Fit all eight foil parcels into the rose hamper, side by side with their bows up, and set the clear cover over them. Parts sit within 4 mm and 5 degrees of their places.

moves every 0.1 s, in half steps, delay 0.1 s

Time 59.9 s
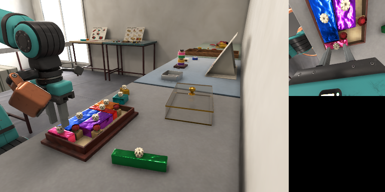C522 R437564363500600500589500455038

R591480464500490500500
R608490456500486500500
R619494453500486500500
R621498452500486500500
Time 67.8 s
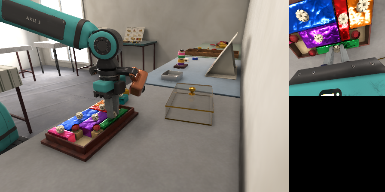C522 R471572385500600500545500589020

hold
hold
hold
R498492501
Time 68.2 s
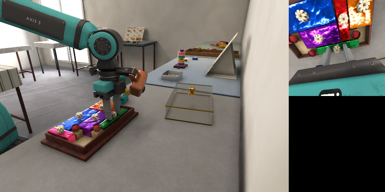C522 R471572385500600500545500589038

R498482501
R498468501
R499452504
R500448519500498500500
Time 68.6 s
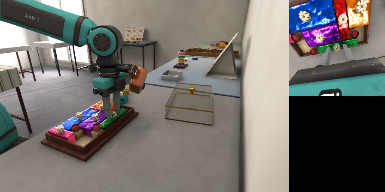C522 R471567385500600500545500589038

R498456542500496500500
R496470570500494500500
R498482595500492500500
R497488614500492500500
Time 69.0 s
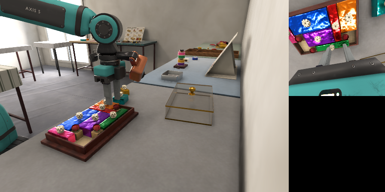C522 R471561394500600500543500590038

R498496622500490500500
R498498622502490499500
R497502620502490499500
R497504614502490501500
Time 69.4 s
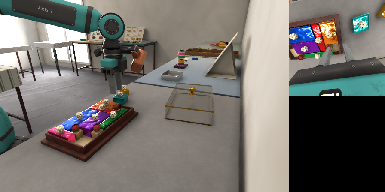C522 R470560416500600499537501593038

R497506606502490501500
R498508590502492501500
R498512576502494499500
R498522555502496499500
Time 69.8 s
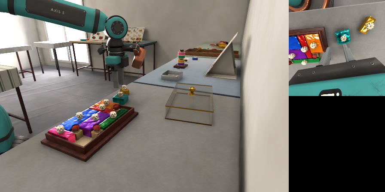C522 R470562436500600499531501595038

R497530532
R498530513
R499522504
R498512501
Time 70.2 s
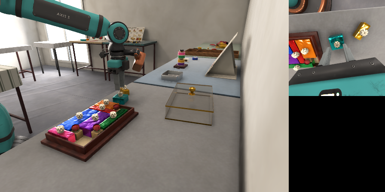C522 R470567440500600499530501595038

R498506501
hold
hold
hold
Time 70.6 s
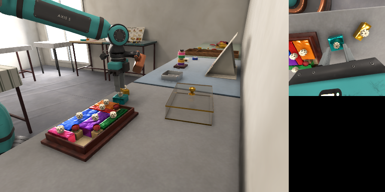C522 R470569440500600500530500595038

hold
hold
R498496499
R495496497
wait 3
R500512500
R500526500
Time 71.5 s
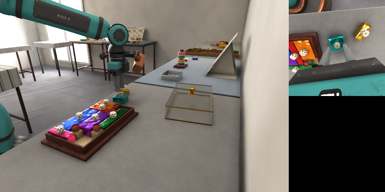C522 R470568440500600500530500595038

R500534500
R498528499
R498516499
hold
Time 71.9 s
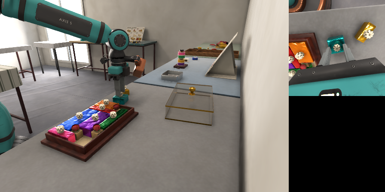C522 R470574440500600500530500595038

hold
hold
R498496501500500500462
hold
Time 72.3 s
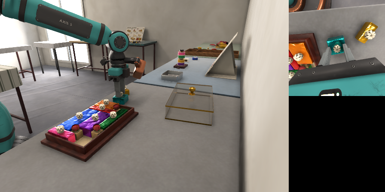C522 R470575440500600500530500595037

hold
hold
R498496499
R498488499
R498474499
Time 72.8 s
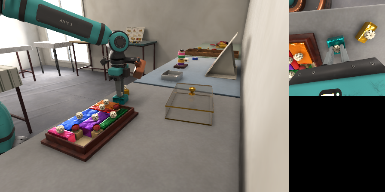C522 R470574440500600500530500595020

R496448493499500498500
R495426485498502499500
R491412463495504497500
R486412441495506497500
